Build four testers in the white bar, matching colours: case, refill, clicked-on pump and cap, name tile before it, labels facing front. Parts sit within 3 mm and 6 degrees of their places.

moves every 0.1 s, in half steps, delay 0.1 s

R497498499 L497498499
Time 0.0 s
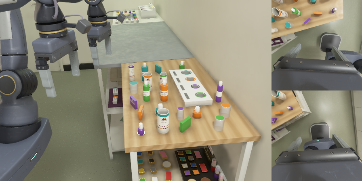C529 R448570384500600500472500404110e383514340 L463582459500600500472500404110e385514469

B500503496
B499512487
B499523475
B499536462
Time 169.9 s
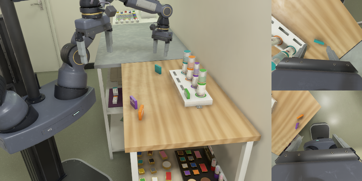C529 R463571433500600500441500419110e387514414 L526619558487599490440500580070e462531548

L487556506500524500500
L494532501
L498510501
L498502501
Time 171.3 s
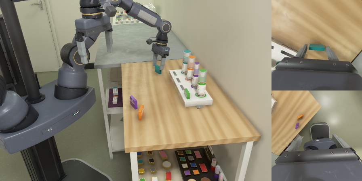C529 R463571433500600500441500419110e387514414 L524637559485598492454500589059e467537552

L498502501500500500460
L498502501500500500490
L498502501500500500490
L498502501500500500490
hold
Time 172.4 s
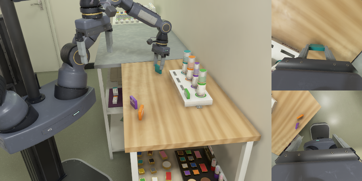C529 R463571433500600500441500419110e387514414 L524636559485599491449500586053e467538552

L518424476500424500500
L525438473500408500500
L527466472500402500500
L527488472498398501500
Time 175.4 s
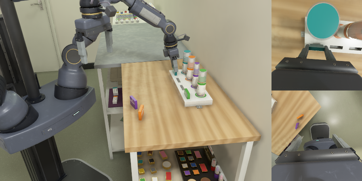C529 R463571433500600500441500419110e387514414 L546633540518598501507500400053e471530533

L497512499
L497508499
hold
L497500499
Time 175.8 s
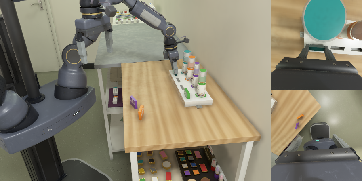C529 R463571433500600500441500419110e387514414 L546635540518598501507500400053e472531534

hold
hold
L498500501500500500514
hold
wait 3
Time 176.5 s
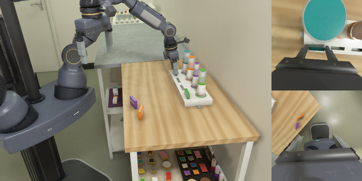C529 R463571433500600500441500419110e387514414 L546636540517598501507500400067e472531534

hold
L497490499
L497478499
L497462497499502498500
L495450494499506498500
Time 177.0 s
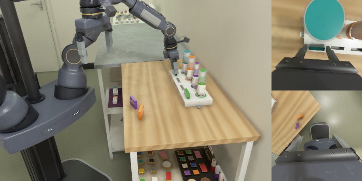C529 R463571433500600500441500419110e387514414 L546634540517598501507500400067e472531533

L486456480500520500503
L475476456500544500500
L464492433500570500500
L454498415500588500500
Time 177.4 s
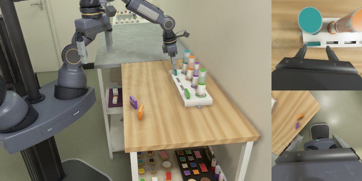C529 R463571433500600500441500419110e387514414 L543626534518598497484499401067e465526534

L451498408502594499500
L449498409500596500500
L449498409500596500500
L446500408500598500500
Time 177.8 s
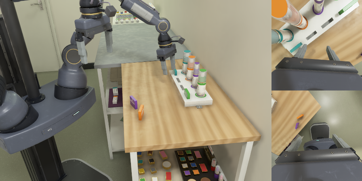C529 R463571433500600500441500419110e387514414 L534626517513598488432500427070e462524534

L447498410500598500500
L447498410501598502500
L447498410500596500500
L447498410500596500500e522512496
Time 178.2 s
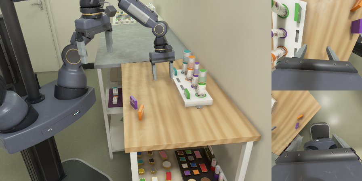C529 R463571433500600500441500419110e387514414 L524626498502599483401500490070e463524533

L447498414500596500500
L447500414500596500500
L446498412500598500500
L450498415500596500500
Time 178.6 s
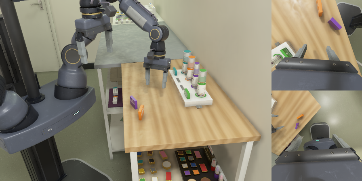C529 R463571433500600500441500419110e387514414 L513627479490599486418500557070e468527531

L450498415500596500500
L450498415500594500500
L451498419500592500500
L458498429500582500500
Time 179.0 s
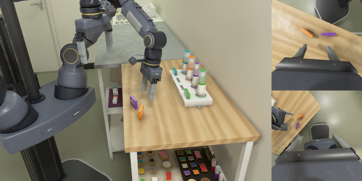C529 R463571433500600500441500419110e387514415 L503626461483599496475500597070e477532523

L469502448498560501500
L482506471498534501500
L490512489500514500500
L497518497
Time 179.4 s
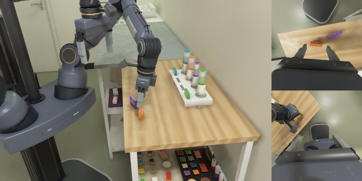C529 R463571433500600500441500419110e387514415 L497627450483598504521500598070e483536515

L497518499
hold
hold
L498498501
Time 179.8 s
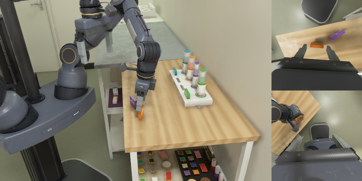C529 R463571433500600500441500419110e387514415 L496630449483598504522500598070e484538514

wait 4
L498500501
hold
hold
hold
L498504501
L498510501
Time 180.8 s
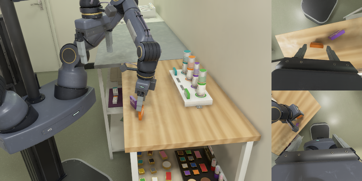C529 R463571433500600500441500419110e387514415 L496631450483598504522500598070e484538514

L498524501500502500500
L498532501500502500460
L498528501500500500460
L498518501499500498460
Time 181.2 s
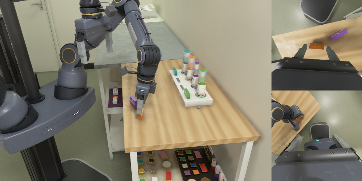C529 R463571433500600500441500419110e387514415 L496635450483598504523500597070e486540513

hold
L497502499500500500460
L497500499500500500490
L497500499500500500490
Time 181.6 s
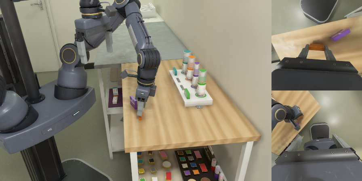C529 R463571433500600500441500419110e387514415 L497638450483599504523500597053e487541513

L498500501500500500490
hold
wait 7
L503486505500490500500
L509470514500476500500
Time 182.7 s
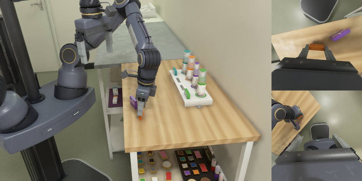C529 R463571433500600500441500419110e387514415 L497638450483599504523500597053e487541513

L521442532500450500500
L534426550500426500500
L542440562500408500500
L546468567500402500500
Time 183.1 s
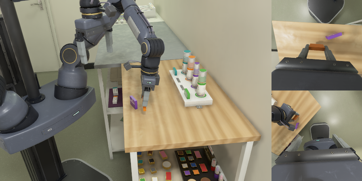C529 R463571433500600500441500419110e387514415 L501628456483599498489500599053e480534520

L548488566500400500500
L551496567500400500500
L551498567500400500500
L551498567500400500500
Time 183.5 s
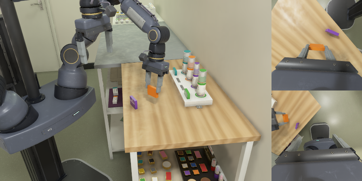C529 R463571433500600500441500419110e387514414 L512624470488598487426500567053e471528527

L549498568502402499500
L550498570502400499500
L550498570500400500500
L550498570500400500500
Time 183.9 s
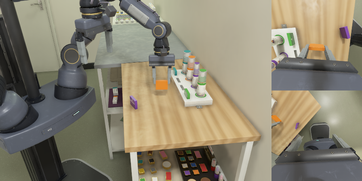C529 R463571433500600500441500419110e387514414 L523624485500598483400500500053e466525530

L551498571500398500500e496500506
L551498571500400500500
L550498574500400500500
L549498572502400499500
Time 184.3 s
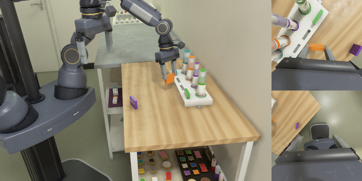C529 R463571433500600500441500419110e387514414 L534624500511598487425499433053e465525531

L545498569502404499500
L542498567501408497500
L530506550499432498500
L520514533500456500500
